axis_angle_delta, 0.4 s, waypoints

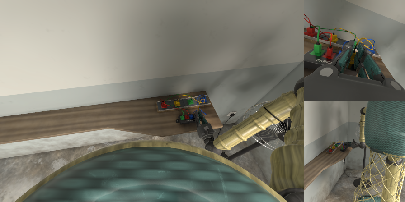R 576 -295 62, 98 17 -6, 17 -99 1, 12. Head 1 55. Camera 122 1 848, 58 1 -81, 2 -100 0

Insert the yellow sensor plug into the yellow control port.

position: -0.1 0.0 -1.1; rotation: 0.05 1.00 0.07 1.0; gripper: 0.0
head: 0.1 -0.1
